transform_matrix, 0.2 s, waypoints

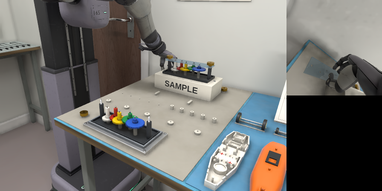R 327 207 24, 16 -7 -98, 42 91 0, 6, tips 15 26 91, 15 53 92, 5 36 62, -8 34 55. Base. Camera 822 -649 342, -55 73 -40, 80 60 0
matrix: -0.893 0.421 0.161 0.327 0.414 0.907 -0.075 0.207 -0.177 0.000 -0.984 0.024; gripper: 0.006; thumb: 0.015 0.026 0.091; index: 0.015 0.053 0.092; middle: 0.005 0.036 0.062; ring: -0.008 0.034 0.055
base: 0.000 0.000 0.000

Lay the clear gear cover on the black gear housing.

matrix: -0.893 0.421 0.161 0.328 0.414 0.907 -0.075 0.207 -0.178 0.000 -0.984 0.005; gripper: 0.005; ring: -0.008 0.034 0.054
